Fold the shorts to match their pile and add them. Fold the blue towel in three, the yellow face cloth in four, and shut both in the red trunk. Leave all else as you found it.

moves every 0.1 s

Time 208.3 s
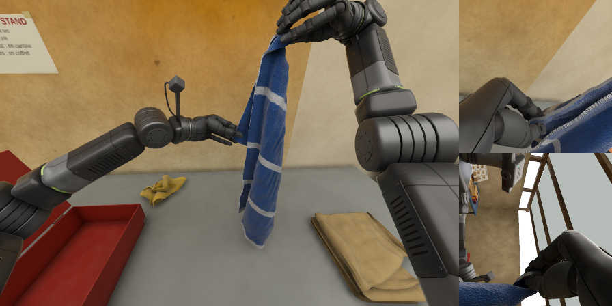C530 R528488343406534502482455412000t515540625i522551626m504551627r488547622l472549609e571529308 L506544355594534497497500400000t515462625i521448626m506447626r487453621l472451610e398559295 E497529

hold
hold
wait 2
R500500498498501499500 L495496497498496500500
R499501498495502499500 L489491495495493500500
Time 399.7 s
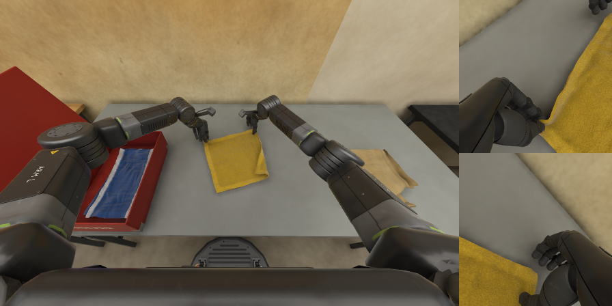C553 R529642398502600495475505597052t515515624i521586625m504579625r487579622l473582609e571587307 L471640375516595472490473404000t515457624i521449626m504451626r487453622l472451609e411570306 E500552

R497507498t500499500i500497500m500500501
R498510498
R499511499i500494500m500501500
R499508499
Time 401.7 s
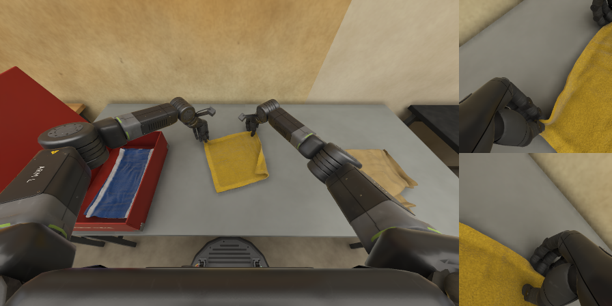C553 R528646395501600492474508596027t515527624i521575625m504564625r487560622l472566610e571588307 L471640376516595472490473404000t515457624i521449626m504451626r487453622l472451609e411570306 E500552

R503505493497500498500t500504500i500495500m500496500r500494500l500494500
R503505493497500498500t500504500m500496500r500494500l500494500
R503505494t500504500i500495500m500496500r500494500l500494500
R503505494497500499500t500504500i500495500m500495500r500494500l500494500
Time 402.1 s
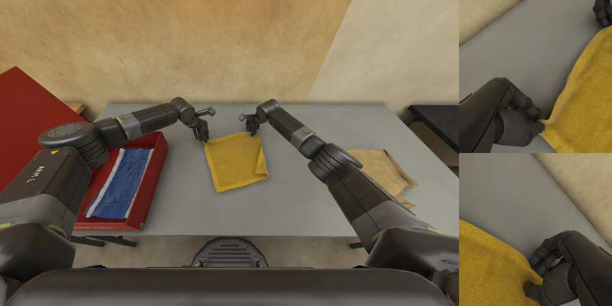C553 R528646394502600490474510596019t515532624i521572625m504559625r487553622l472559610e571588307 L471640376516595472490473404000t515457624i521449626m504451626r487453622l472451609e411570306 E500552

R503505493t500504500m500495500r500494500l500494500
Rt500504500i500495500m500495500r500495500l500494500
R503505496t500504500i500495500m500495500l500494500
Rt500504500m500495500l500495499
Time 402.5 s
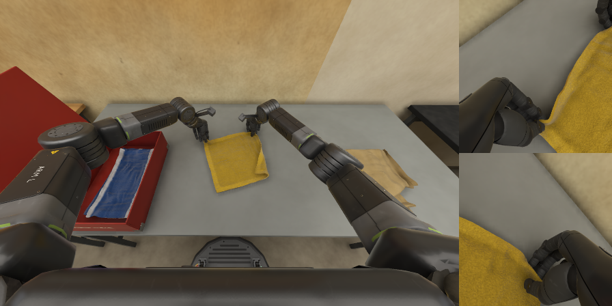C553 R528646394502599489474511596010t515535625i521568625m504553626r487547622l472551610e571589307 L471640376516595472490473404000t515457624i521449626m504451626r487453622l472451609e411570306 E500552

Rt500505500i500495500m500495500
R503505496498500499500t500506500i500495500m500494500
Rt500507499i500495500m500494499
Rt500508499i500495500m500497498
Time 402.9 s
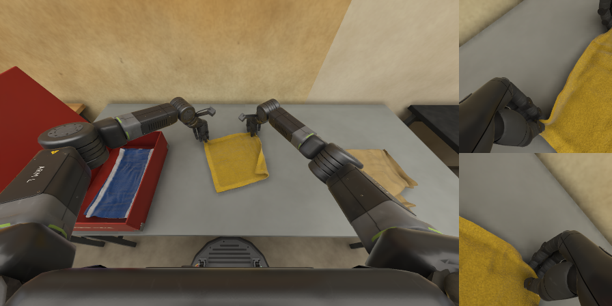C553 R528646393502599489473512596005t515536626i521563625m504551627r487547622l472549609e571588307 L471640376516595472490473404000t515457624i521449626m504451626r487453622l472451609e411570306 E500552

Rt500504499i500495500
Ri500495500
Ri500494500
Ri500493500
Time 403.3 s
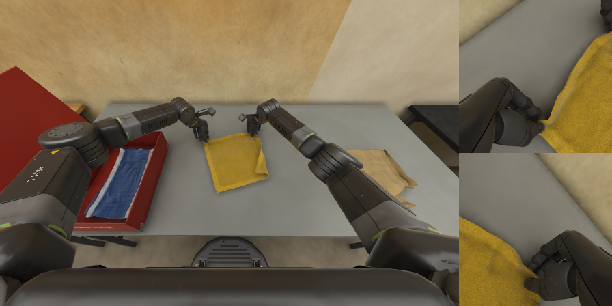C553 R528646393502599488473512596004t515536626i521559626m504552627r487547622l472549609e571588307 L471640376516595472490473404000t515457624i521449626m504451626r487453622l472451609e411570306 E500552

Ri500493500
Ri500492499
Ri500491498
R502505497t501516495i499491497m501495498
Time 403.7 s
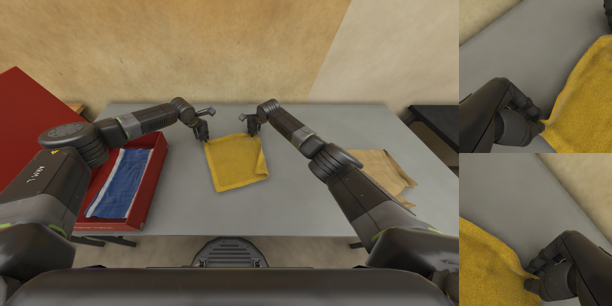C553 R529646393503599488473512596003t515535626i522553627m504552626r487547622l472549609e571588307 L471640376516595472490473404000t515457624i521449626m504451626r487453622l472451609e411570306 E500552

Rt503532487i498484493m501491495
Rt506545476i497477488m501487493
Rt507546474i498475487m501486492
hold
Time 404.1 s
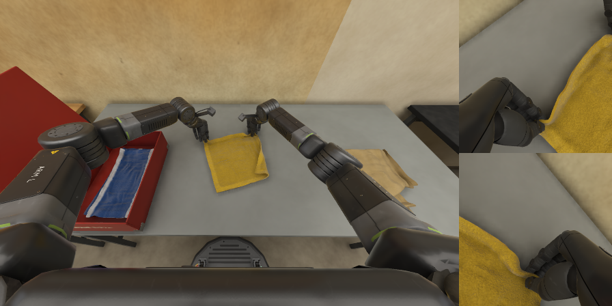C553 R528646393503599488473512596000t514538625i521553626m503552626r487547622l472549609e571588307 L471640376516595472490473404000t515457624i521449626m504451626r487453622l472451609e411570307 E500552

hold
R503500496500501499500 L501495499501500500500
R504494493500502500500 L501489498503500500500
R505485490501502500500 L501482496504499500500
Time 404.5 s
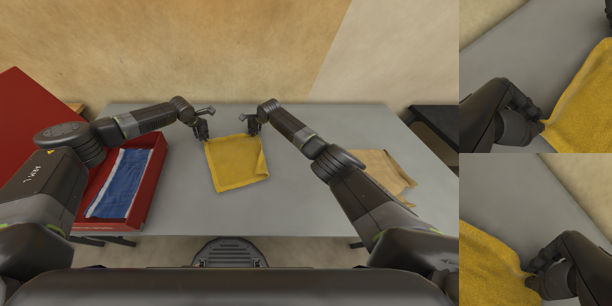C553 R529646392503599488475512596000t515538625i521553626m506552626r487547622l472549609e573589306 L471638375516595474490475404000t515457624i521449626m504451626r487453622l472451609e410569306 E500552

R505476487503503501500 L501476494505499500500
R505473485503503501500 L502474493506499500500
R505474484502503501500 L502474492506499500500
R504475484502503501500e520496495 L501476491505499500500
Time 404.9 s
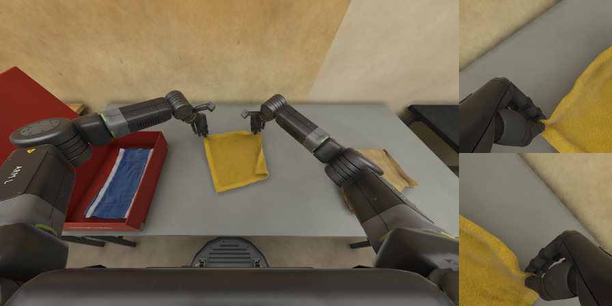C553 R531635386501600492479508597000t515538625i521553626m506552626r487547622l472549609e582589303 L472627373516597483492484402000t515457624i521449626m504451626r487453622l472451609e404565304 E500552

R503477483502503501500e520496494 L501478490504499500500
R503477481503503501500 L501478489504499500500
R503477479503503501500 L502477487504500500500e490489495
R504479478502502501500 L502478485504500500500e490488495
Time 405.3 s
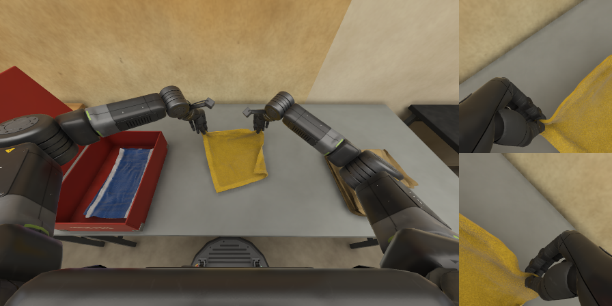C553 R532626379500600496483504598000t515538625i521553626m506553626r487547622l472549609e591588300 L472619369517598488493489401000t515457624i521449626m504451626r487453622l472451609e400561302 E500552

R504479478502502501500 L502478484504500500500
R503480477502502501500 L502479483503499500500
R502479477502502502500 L502478484504499499500
R503479478502502502500 L501478483504499500500
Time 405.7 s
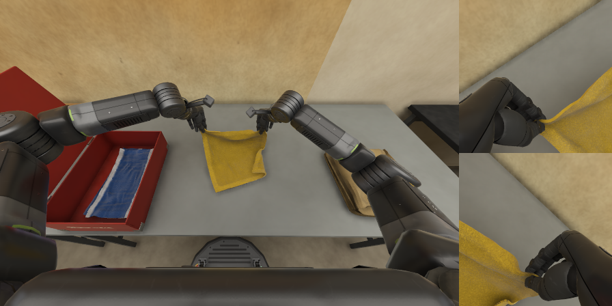C553 R534617369497600500486499599000t515538625i521553626m506553627r487547622l472549609e597587296 L473609362517598495495496400000t515458624i521449626m504451626r487453622l472451609e395558299 E500552

R503479478502503501500 L502478483504500500500
R502479479502503501500 L502478484504500500500
R502478480502502501500 L501478484503499500500
R502478480502502501500 L501477485503499500500
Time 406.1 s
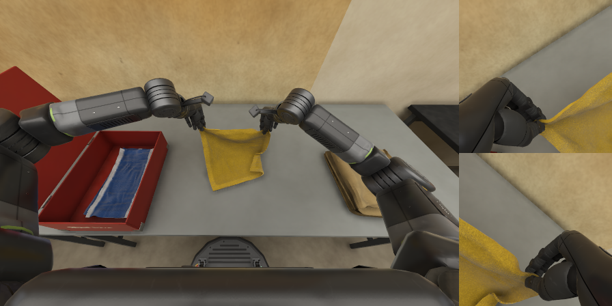C553 R535608361496600504490496599000t515538625i521553626m506553627r487547622l472549609e602586294 L474600356517599500496501400000t515458624i521449626m504451626r487453622l472451609e392555297 E500552

R502477480502502501500 L501477485503500500500e495488496
R502477480502501502500 L502478485503500500500
R502477480502501502500 L501477485503500500500
R502478480502502501500 L501477484503499500500
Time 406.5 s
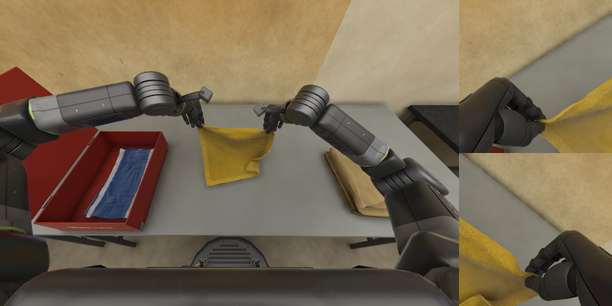C553 R535599353493600508492492599000t515539625i521553626m506553627r487547622l472549609e606584292 L474591351517598505496506400000t515458624i521449626m504451626r487453622l472451609e390551296 E500552

R501477481502502501500 L501477484503499499500
R501476481502502501500 L501477484503500499500
R501476481502502501500 L501476484503500500500
R501478482502501501500 L501477485503499500500
